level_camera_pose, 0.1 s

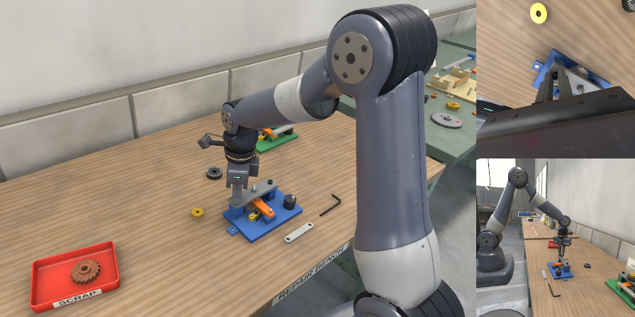R 28 565 608, 1 100 0, 6 0 100, 12. Base. Camera 641, 3 59 80, 100 -5 0
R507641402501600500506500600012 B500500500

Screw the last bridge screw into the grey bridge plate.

R507641402501600500517500599000
